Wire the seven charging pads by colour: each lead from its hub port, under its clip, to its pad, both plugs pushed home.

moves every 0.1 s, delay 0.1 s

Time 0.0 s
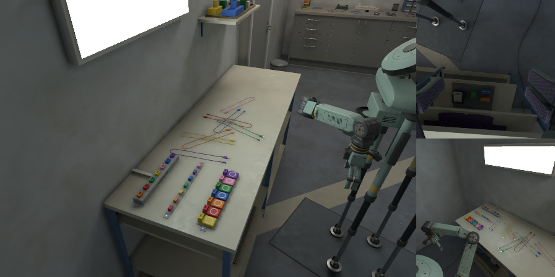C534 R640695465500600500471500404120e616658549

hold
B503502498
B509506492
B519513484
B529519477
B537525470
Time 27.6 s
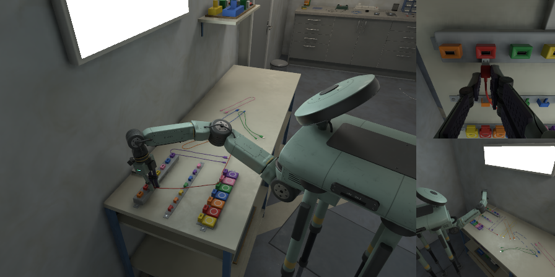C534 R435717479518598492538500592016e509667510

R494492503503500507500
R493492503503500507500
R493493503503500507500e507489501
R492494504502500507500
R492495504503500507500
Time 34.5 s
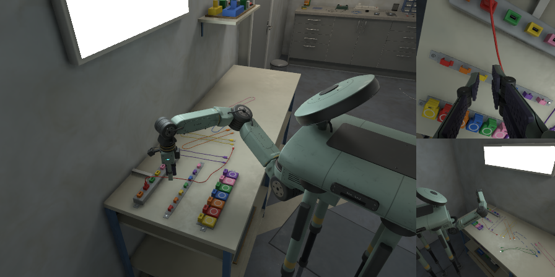C534 R458705482499600501493499600021e532659527

R533516505499481499500
R523511503499486499500
R512506501500493499500
R504502500500498499500
hold
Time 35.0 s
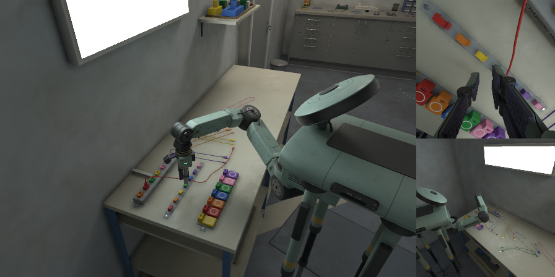C534 R470711484499600501467499594021e543664536

hold
R497500510500499500500
R493500520
R491503526499499500500
R490507525499498500500
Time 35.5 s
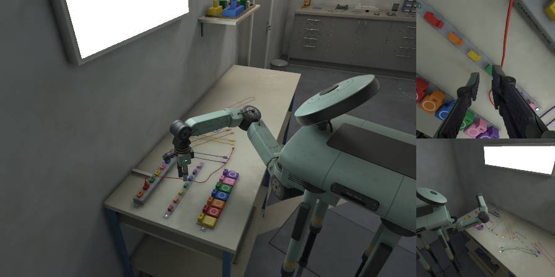C534 R469711490500600500466500594021e544665536

R493514517
R497519507
R500520501
R501518500
R500511500
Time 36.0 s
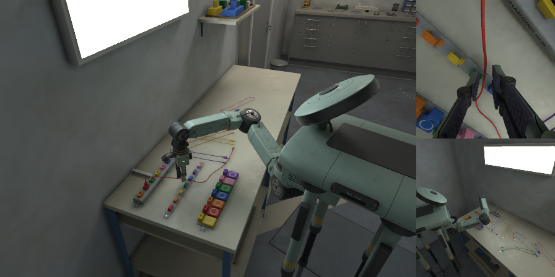C534 R466720495500600500464500593021e545670539

hold
hold
R500500500500500500479
hold
hold
hold
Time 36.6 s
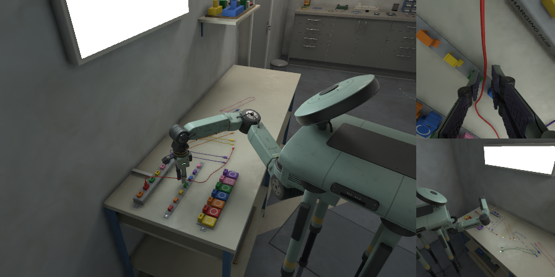C534 R466722495500600500464500593016e545672539

hold
hold
hold
hold
hold
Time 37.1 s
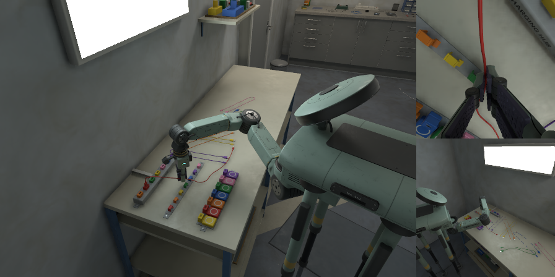C534 R466722495500600500464500593002e545672539

hold
R499491496500506500500
R497482490500512500500
R494482481500517500500
R491488472500520500500
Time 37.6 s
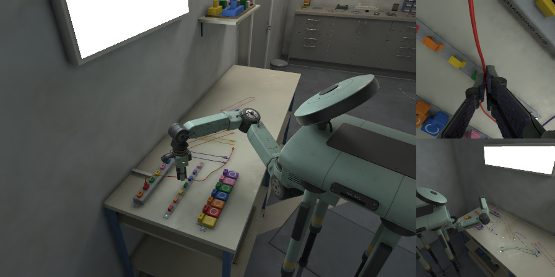C534 R466718494500600500473500596001e544669538

R489494466500522500500
R489498463500522500500e476490483
R489500462500522500500e475492482
R488500463500522500500e474499483
R487502464500521500500e472507483
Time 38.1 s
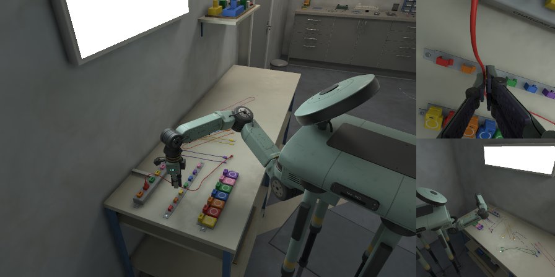C534 R460715476500600500512500599001e533662529

R485505470500519500500e474507483
R482511486500512500500
R481515500500506501500
R486519505
R493520503499501500500
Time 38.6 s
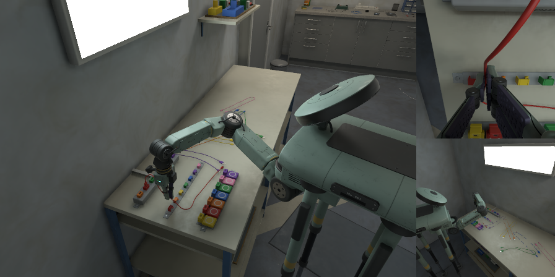C534 R452719465500600500538499592001e521666522

R496516497499505500500
R495511491500510500500
R494504487501513500500
R493500486500514500500
R495496489500512501500
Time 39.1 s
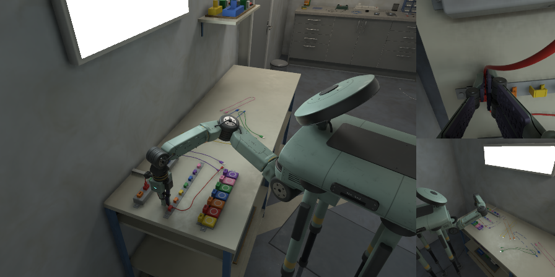C534 R448726462501600500550499587001e517668520

R497493493500509501500
R497491495500506500500
R498492495500505500517
R499495497
hold
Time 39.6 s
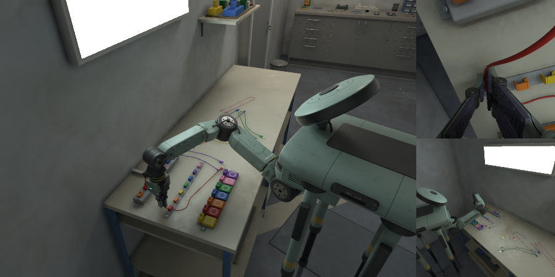C534 R446723458500600500563500577005e515665516

hold
hold
hold
R500500500500500500503
R500496501500496500500
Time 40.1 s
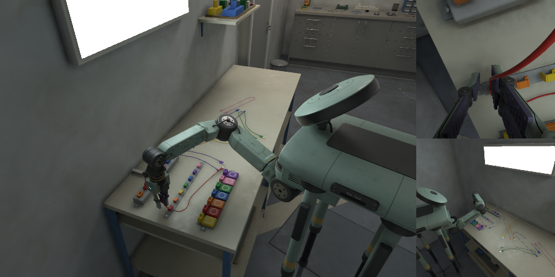C534 R446722458500600500564500577019e515665516

R501491502500491500512
R501483503500489500500
R502476504500487500514
R502475504500487500500
R502478504500488500500
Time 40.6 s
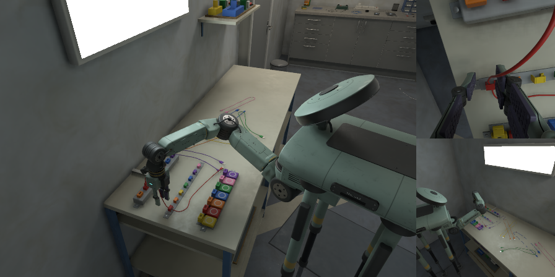C534 R447715459500600500551500586035e516663516

R501487502
R500495501500498499500
hold
R500501500500500500500
hold
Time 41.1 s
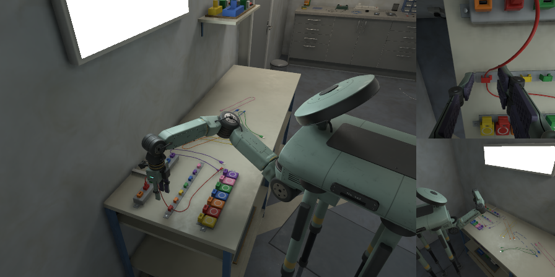C534 R447709460500600500541500591039e517661516

hold
R500490500500496500500
R502480501500490500500
R511476510500483500500
R522480520500479500500
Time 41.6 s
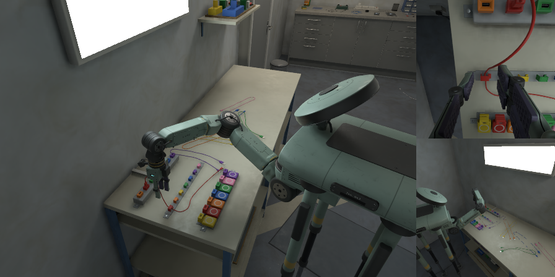C534 R448705461500600500535500594039e518660515

R531488529500477500500
R536497532500478500500
R537505534500478499500e534514532
R536509533500478499490e533519530
R536513532500478499500e534521528
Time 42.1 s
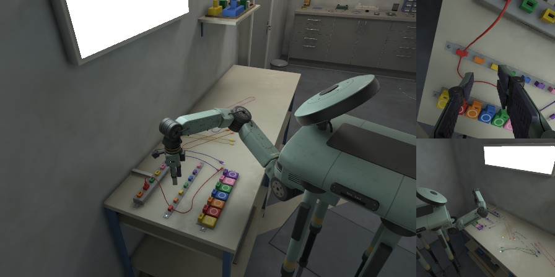C534 R464700475499600500495500600039e533662529

R536515532500478499500e541514525
R535517532500479499500e545508521
R535518531500479499500e548503517
R535518531500479499500e549506515
R535518532500478500500e548510512
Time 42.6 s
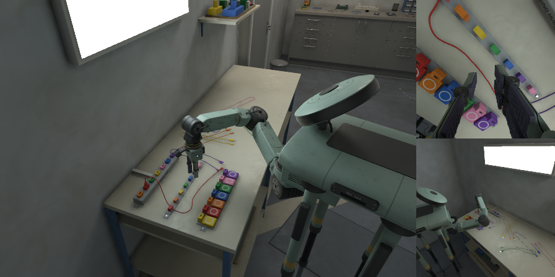C534 R482708492500600500456500590029e555669542

R534517531500479500500e549507508
R531515528500481499500e543508505
R524512522501485499500e533510504
R517509515501489500500e524505501
R508504507500494500500e511497498
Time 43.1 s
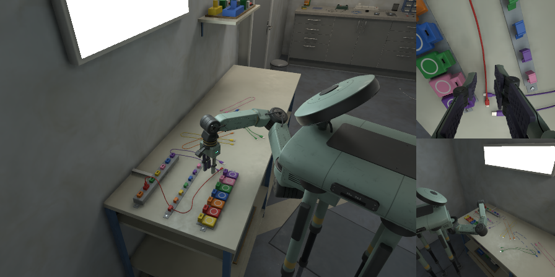C534 R499717507499600500427500569029e579674546

hold
hold
hold
R500507501500501500489
R500514502
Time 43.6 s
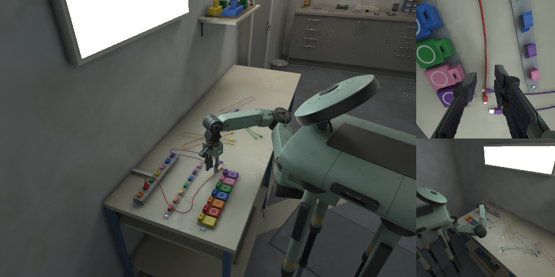C534 R501718509500600500424500565029e583673546

R500518501
R500518500
R500517500501500500500
R500514500
R500508500
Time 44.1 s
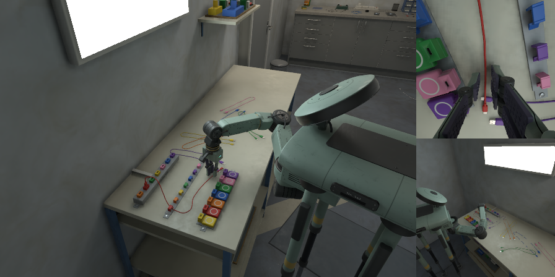C534 R501726510500600500424500565018e583677547

R500503500
R500501500500500500482
hold
hold
hold
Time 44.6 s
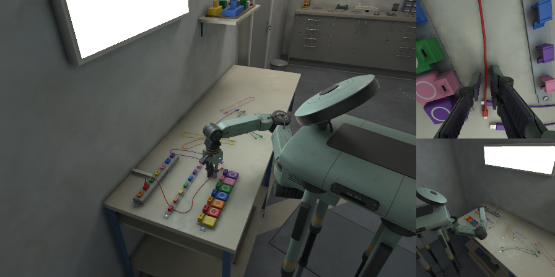C534 R502728510500600500424500565013e583678547

hold
hold
hold
hold
hold
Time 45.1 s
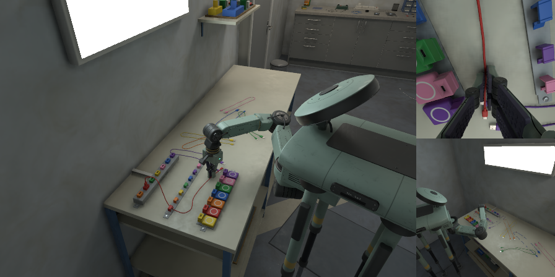C534 R501729510500600500424500565002e583678547

hold
R500490500
R498482498
R493483489
R487489480
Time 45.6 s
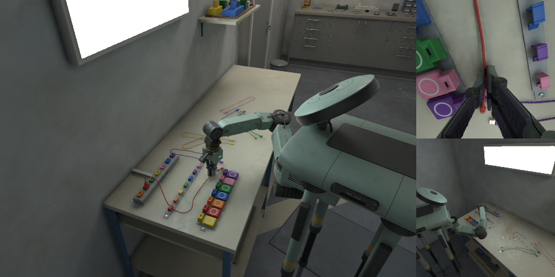C534 R501725509500600500424499565002e583676547

R482496474
R480500472
R482505474
R486508477
R491513486
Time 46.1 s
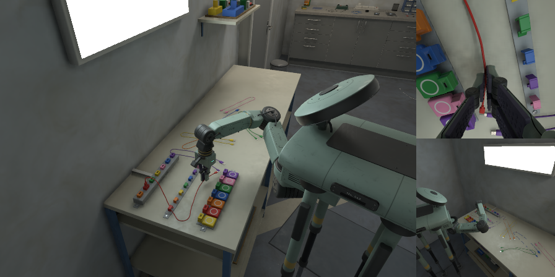C534 R492723496500600501424500565002e568671545

R496516494500500500515
R499510499
R500503500
hold
R501500501499500500512
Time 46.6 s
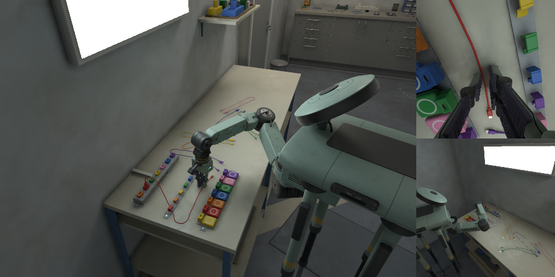C534 R490728493500600501424500565017e563673545

R504494504
R508488509500500500518
R514486516
R518490520
R517494520
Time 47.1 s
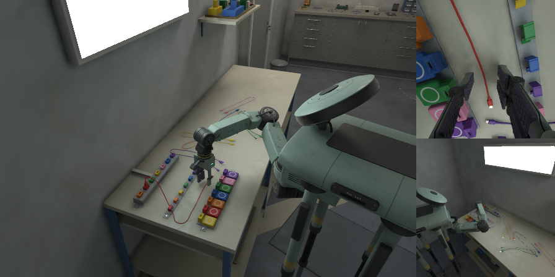C534 R493724496500600500424500565038e569672545

R513498516
R507500509
R503500503
hold
hold
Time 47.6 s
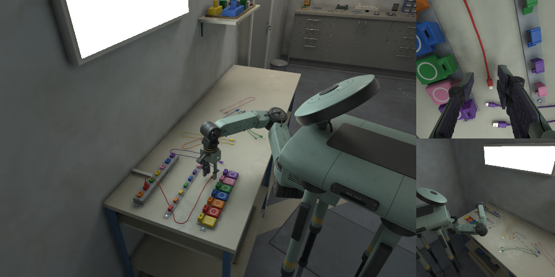C534 R499722503500600500424500565038e578673546

R501504504500493500482
R501508508500487500500
R501510509500486500500
R501510507500489500500
R501510504500493501500
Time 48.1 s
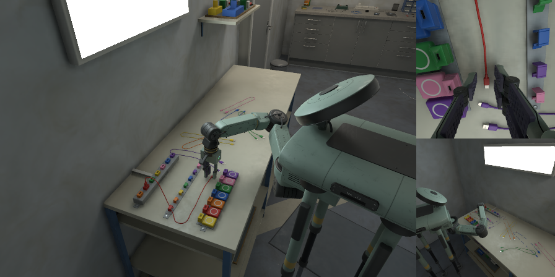C534 R500726506500600500414500552024e579677547

R501509501
R500505500500500500500
hold
hold
R500501500500500500489
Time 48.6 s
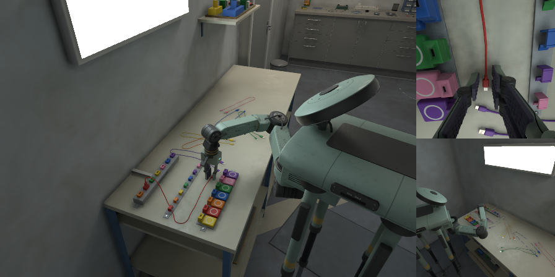C534 R500728507500600500413500549021e580679547

hold
hold
hold
hold
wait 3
R500489500
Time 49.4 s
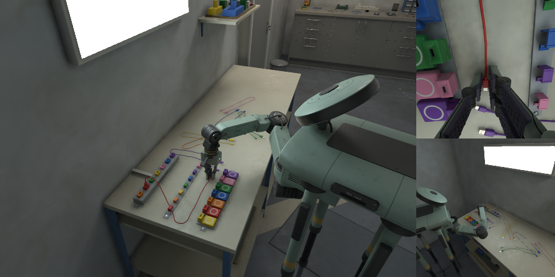C534 R500729507500600500413500549011e580679547

R499478499
R498470495
R496467490500501500500
R490464481
R485464472500502500500
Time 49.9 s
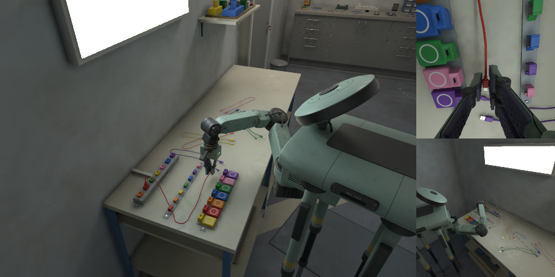C534 R499717505499600500413499549011e578673546

R481464462499503500500
R480466457499503501500
R479470453499503501500
R479477451498504501500e460480481
R479482447497504502500e453494483
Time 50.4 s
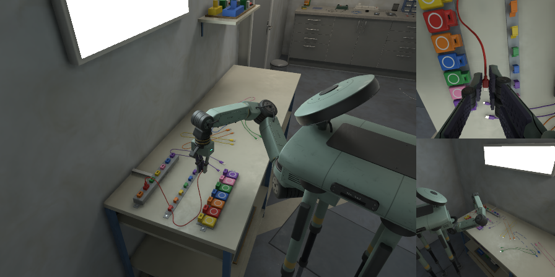C534 R489698485499600500415499553011e560658538

R479487446497503502500e454496481
R479491444496504502500e452501478
R481494447497507502500e457500477
R485501457497516501500e464502479
R490508472498525499500e477503486
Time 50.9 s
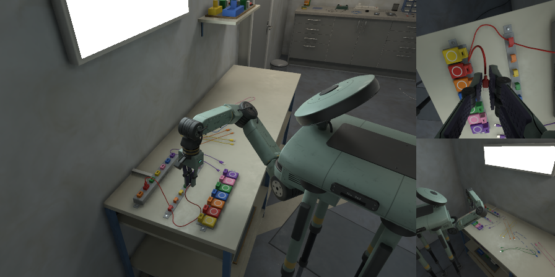C534 R478691455496600495420500560011e535655527

R497514492499530498500e489509497
R502517508500532498500e499511506
R506518518501532498500e511506511
R508519520502531498500
R508520519502530500500e515504512
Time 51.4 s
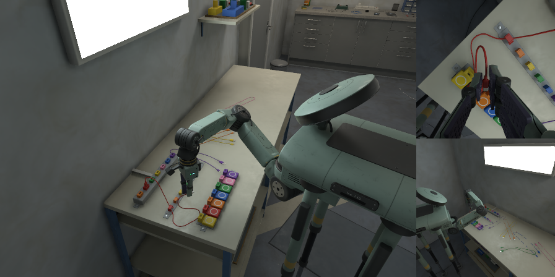C534 R477699452497600497462502593011e531658526

R508521517502528503500e513510514
R509523513503526506500e515505512
R510524509503525509500e514506511
R510525506503522512500e511511511
R509524504502519513500e511509509
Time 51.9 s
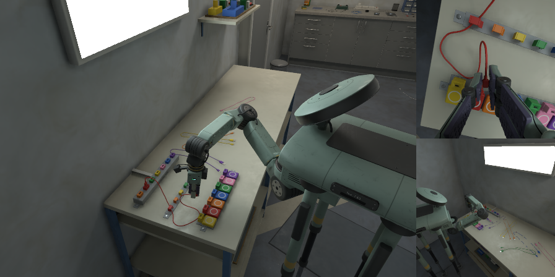C534 R482711460489599504513497599011e539661532

R508521502502516513500e507509507
R507516500501512511500e500514506
R504509499500507506500e498511504
Re499504502
R500500500
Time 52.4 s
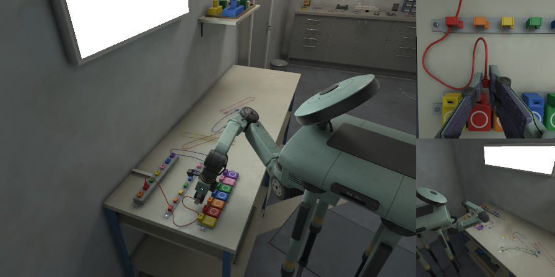C534 R486720461471595512538501592011e541667536

hold
R500501500
R503506499
R507510498501499500500
R507507498
R506502498
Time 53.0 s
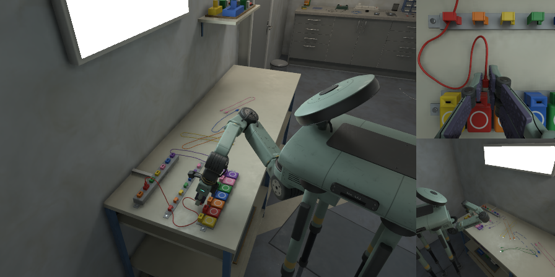C534 R487723461471595512538500592011e541668536

R504498498499500498500
R503495499499500497500
R503493499498500494500
R503492498497500492500
R502494498496500491500
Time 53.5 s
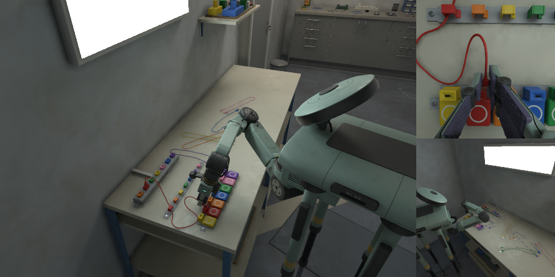C534 R489721460475596511538499593011e541667536

R503497498496500491500
R503500499496500491500
R504502499496500492497
R503502499497500493507
R503501499498500494500
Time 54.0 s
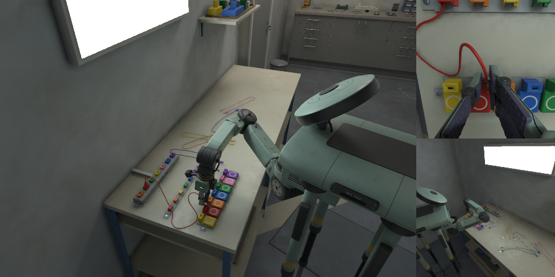C534 R490720459491599504538500592011e539670536

R502501499498500494500
R502501499498500495500
hold
hold
R501500499500500499500
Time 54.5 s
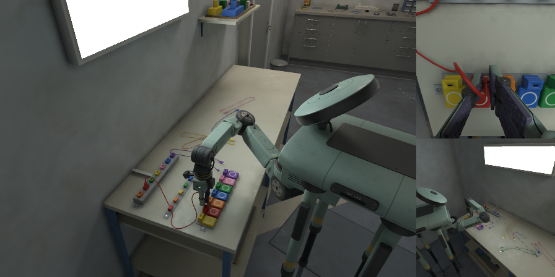C534 R491720459499600501538500592011e537671535

hold
hold
R499498500500500500490
R497495501499500500500
R497491500496500499500
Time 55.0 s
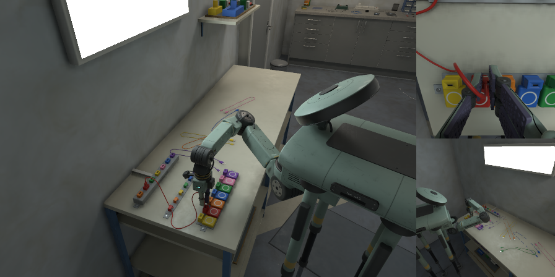C534 R491720459500600501538499592010e537671535

R499490499493500498500
R502491496489500498500
R506495494486500498500
R507501494487500498500
R505505496490500498500
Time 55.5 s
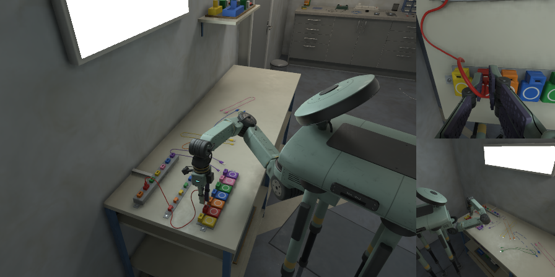C534 R491716457503599485538513592010e540676538

R503506497
R501506499498500499500
hold
hold
R499502501
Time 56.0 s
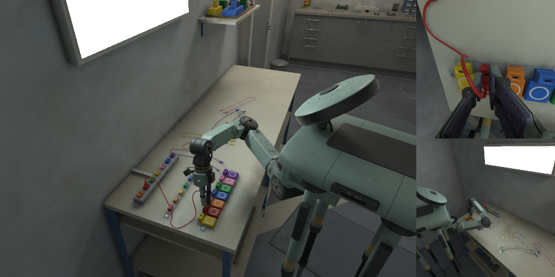C534 R493718456505597476538521590010e542682541

R498502501
R497502502
R496502503501500501500
R498502503503500503500e500500500
R501502503505501505500
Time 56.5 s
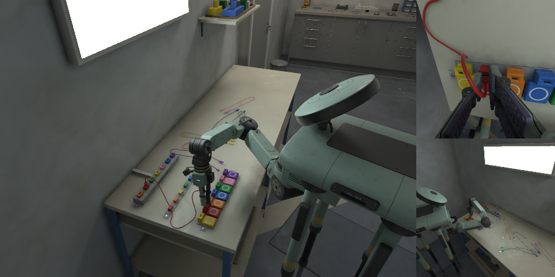C534 R492718457506597476538521590010e542682541

R502501502511501506500
R502501501515500504500
R501502499516500501500
R500503498514500498500
R500504499509500498500
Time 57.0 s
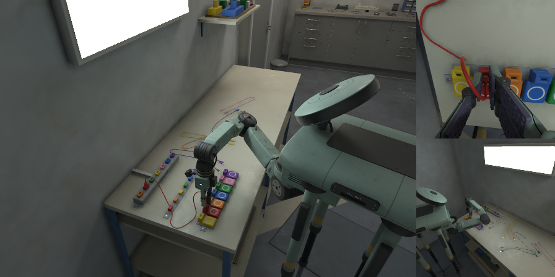C534 R493718456498600493538508592010e539674537

R500505500
hold
hold
R500506501
R500509501
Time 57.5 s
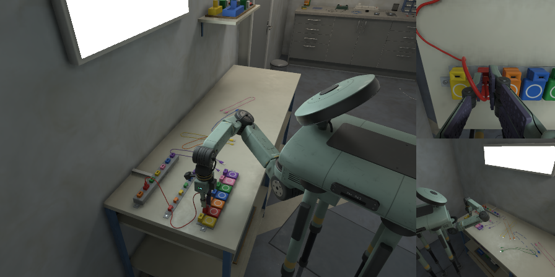C534 R493719455500600500538500593010e535670534

R500510501
R501510501
hold
hold
R501505501
R501500500
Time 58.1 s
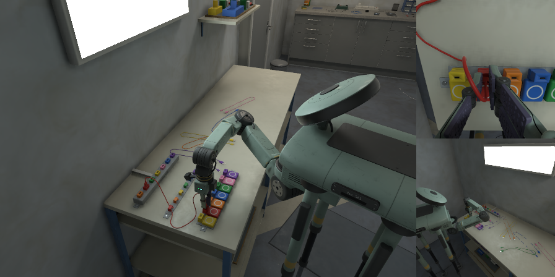C534 R493719455500600500538500593010e535670534

R501499500
hold
hold
R501500501500500500513
hold
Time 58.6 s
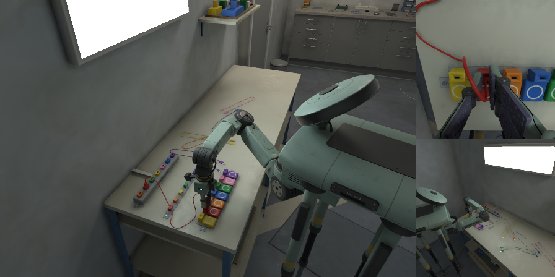C534 R493719455500600500538500593010e535669534

hold
R499501500
hold
hold
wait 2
R500488500
